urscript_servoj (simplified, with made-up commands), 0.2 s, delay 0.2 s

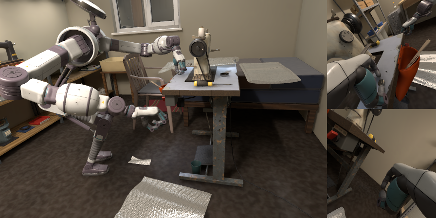R joints -31 64 46 115 37 -10 36, 557 -631 621, 42 -1 -91, 91 -3 42, 0, tips 24 44 133, 27 73 136, 8 54 93. L joints 110 27 -70 99 78 -63 -5, 756 -115 766, 2 -5 -100, -32 95 -6, 18, tips 24 -31 133, 26 -85 135, 9 -55 93. Torso joints 217. Base. Camera 522 -1602 1132, 6 92 -39, 99 -10 -8
right: servoj([-0.5325, 1.1101, 0.7949, 2.0004, 0.6420, -0.1822, 0.6323])
right: rq_move(255)
right: set_thumb([0.024, 0.044, 0.133])
right: set_index([0.027, 0.073, 0.136])
right: set_middle([0.008, 0.054, 0.093])
left: servoj([1.9264, 0.4697, -1.2208, 1.7261, 1.3538, -1.1010, -0.0824])
left: rq_move(216)
left: set_thumb([0.024, -0.031, 0.133])
left: set_index([0.026, -0.085, 0.135])
left: set_middle([0.009, -0.055, 0.093])
set_torso([0.217])
set_base([0.000, 0.000, 0.0000])

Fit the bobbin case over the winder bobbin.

right: set_thumb([0.025, 0.045, 0.133])
right: set_middle([0.008, 0.055, 0.092])
left: servoj([1.9225, 0.4725, -1.2200, 1.7269, 1.3534, -1.1002, -0.0783])
left: set_index([0.025, -0.085, 0.135])
left: set_middle([0.009, -0.054, 0.092])
set_base([0.000, 0.000, 0.0004])
